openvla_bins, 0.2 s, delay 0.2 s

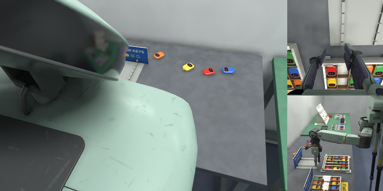R -208 -101 1010, 9 65 75, 94 19 -28, 47. Base. Camera 736, -9 -65 -75

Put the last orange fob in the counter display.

128 121 125 128 129 129 111 128 128 128
